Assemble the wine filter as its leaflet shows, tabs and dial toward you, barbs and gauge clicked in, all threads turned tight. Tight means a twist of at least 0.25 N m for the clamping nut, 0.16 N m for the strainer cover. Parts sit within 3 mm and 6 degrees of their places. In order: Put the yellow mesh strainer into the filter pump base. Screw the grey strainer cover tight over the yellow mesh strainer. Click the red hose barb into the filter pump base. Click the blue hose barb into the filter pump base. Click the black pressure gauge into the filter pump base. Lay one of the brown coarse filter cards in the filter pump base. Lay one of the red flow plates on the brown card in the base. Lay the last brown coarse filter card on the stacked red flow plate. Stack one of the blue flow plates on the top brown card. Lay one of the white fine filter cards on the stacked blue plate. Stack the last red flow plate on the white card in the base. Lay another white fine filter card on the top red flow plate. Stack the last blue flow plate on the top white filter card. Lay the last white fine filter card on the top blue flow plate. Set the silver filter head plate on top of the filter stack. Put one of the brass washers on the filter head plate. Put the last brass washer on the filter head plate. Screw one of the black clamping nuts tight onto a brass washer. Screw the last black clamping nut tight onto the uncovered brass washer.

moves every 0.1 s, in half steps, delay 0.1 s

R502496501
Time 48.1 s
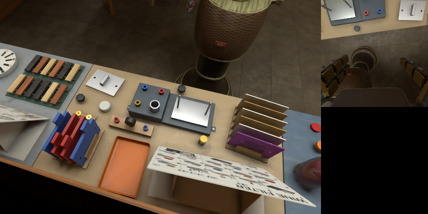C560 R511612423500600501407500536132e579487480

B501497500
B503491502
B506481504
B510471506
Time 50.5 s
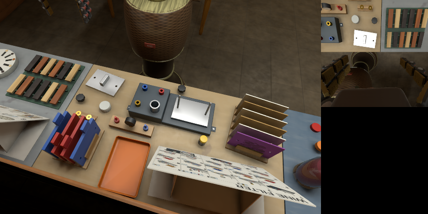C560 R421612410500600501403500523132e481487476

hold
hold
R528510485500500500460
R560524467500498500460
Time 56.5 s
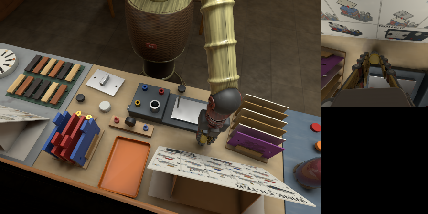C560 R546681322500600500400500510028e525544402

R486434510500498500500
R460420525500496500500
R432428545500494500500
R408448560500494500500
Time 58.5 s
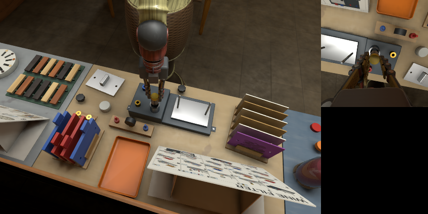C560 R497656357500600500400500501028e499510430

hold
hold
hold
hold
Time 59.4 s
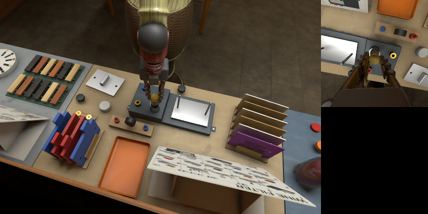C560 R497657356500600501400500501028e499511428

R499508504
R499508504
R498510503
R499510502
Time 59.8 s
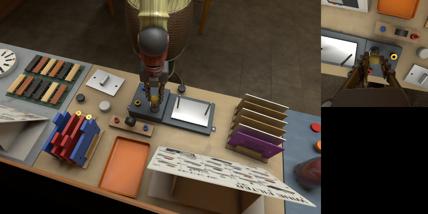C560 R497660356500600501400500501028e499512427

R499508502
R499508502
R498508503
R498508503
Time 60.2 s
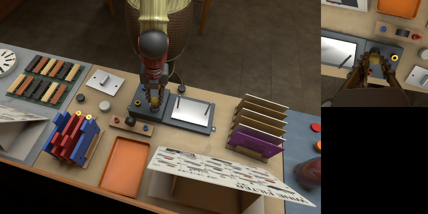C560 R497662356500600501400500501028e499514425

R499508502
R499510502
R499510504
R498508503
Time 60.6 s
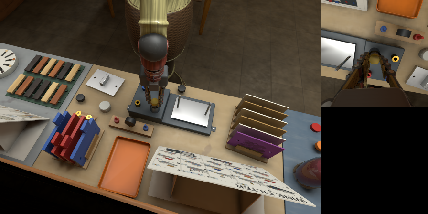C560 R497665356500600501400500501028e499515424

R498508503
R499508502
R499510502
R499508502
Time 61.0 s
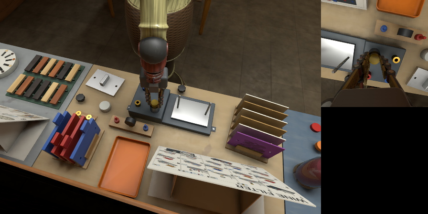C560 R497667356500600501400500501028e499516423

hold
R499496502
hold
hold
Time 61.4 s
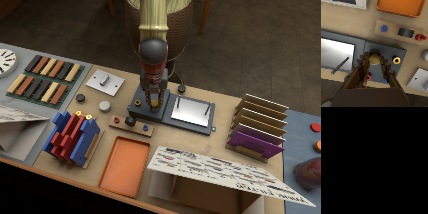C560 R497668356500600501400500501028e499517422

hold
hold
hold
R498496503500500500540
R498496503500500500540
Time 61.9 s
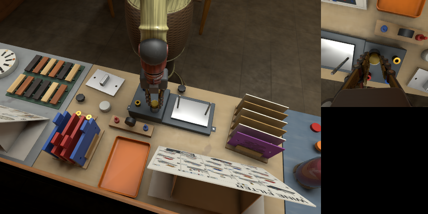C560 R497668356500600501400500501028e499517422

R499496502500500500540
R500496503500500500540
R500498503500500500537
hold
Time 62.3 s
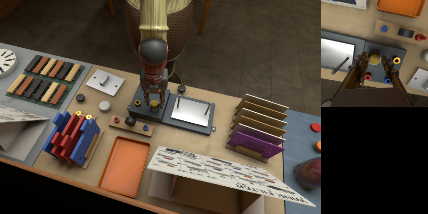C560 R497668356499600501400499501044e499517422

hold
hold
hold
R498496503
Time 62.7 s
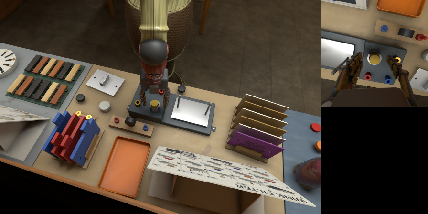C560 R497668356499600501400499501070e499517422

R498484503498494499500
R496454502498478499500
R483432503498454499500
R455436508500422500500
R425462513500400500500
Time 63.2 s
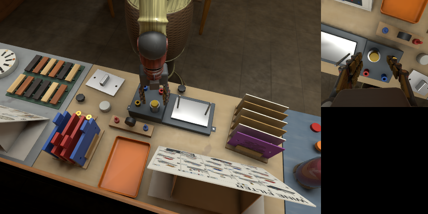C560 R496661356500600500401500486070e498513426

R397490513500394500500
R382512514499394502500
R375528517499394502500
R371536519499396502500
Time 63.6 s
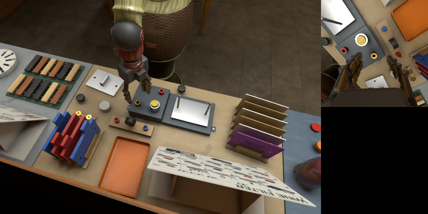C560 R478658358500600501434501424070e489511429

R372546522499396502500
R375552524498396503500
R392556524498406503500
R416556521498420503500
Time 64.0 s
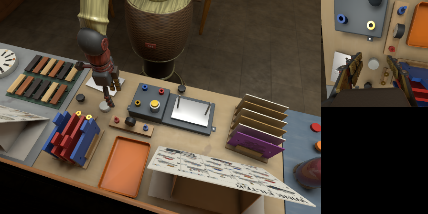C560 R452667362501600500502500400070e475517426

R450554516500448503500
R477550508500476503500
R496532502
R503514502
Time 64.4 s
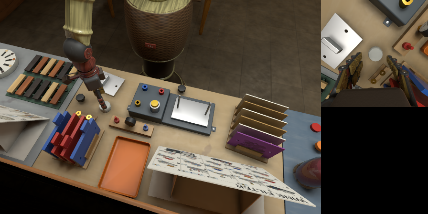C560 R440678365501600501541500409070e467525423

hold
hold
hold
hold
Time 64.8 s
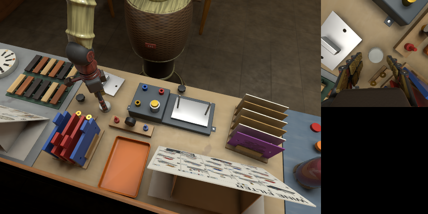C560 R440680365500600500541500409070e466526422

hold
hold
R503498502
hold
hold
